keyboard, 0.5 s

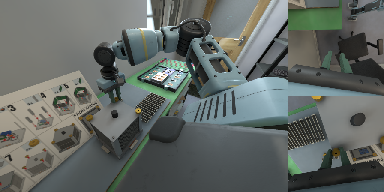R -138 304 364, 0 100 0, -61 0 -79, 24. L -395 194 -276, 0 100 0, 65 0 -76, 26. Base. Head -55 38. Camera 1277, 0 62 79, 100 0 0

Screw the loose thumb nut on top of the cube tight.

R> a1 e43 x24
